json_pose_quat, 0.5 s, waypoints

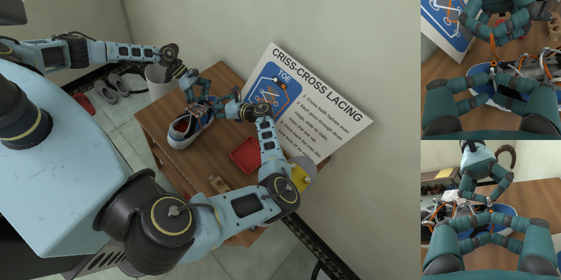R 531 -30 96, 2 84 -54, 98 -12 -16, 0, tips 19 -5 109, 19 6 109, -19 5 109, -19 -5 109. L 535 26 70, 10 -83 -55, -99 -9 -6, 6, tips 19 12 109, 19 -11 108, -19 -11 108, -19 10 108. Base. Camera 87 -280 820, 38 21 -90, 63 -77 9
{"right": {"position": [0.531, -0.030, 0.096], "rotation": [0.366, -0.682, -0.552, -0.311], "gripper": 0.000, "thumb": [0.019, -0.005, 0.109], "index": [0.019, 0.006, 0.109], "middle": [-0.019, 0.005, 0.109], "ring": [-0.019, -0.005, 0.109]}, "left": {"position": [0.535, 0.026, 0.070], "rotation": [0.301, 0.640, -0.606, 0.365], "gripper": 0.006, "thumb": [0.019, 0.012, 0.109], "index": [0.019, -0.011, 0.108], "middle": [-0.019, -0.011, 0.108], "ring": [-0.019, 0.010, 0.108]}, "base": [0.000, 0.000, 0.000]}

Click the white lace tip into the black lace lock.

{"right": {"rotation": [0.366, -0.681, -0.552, -0.311], "thumb": [0.019, -0.001, 0.106], "index": [0.019, -0.002, 0.103], "middle": [-0.019, -0.001, 0.104], "ring": [-0.019, 0.001, 0.104]}, "left": {"position": [0.534, 0.025, 0.083], "rotation": [0.302, 0.650, -0.596, 0.361], "gripper": 0.013, "thumb": [0.019, 0.015, 0.109], "index": [0.019, -0.014, 0.109], "middle": [-0.019, -0.014, 0.109], "ring": [-0.019, 0.017, 0.110]}}
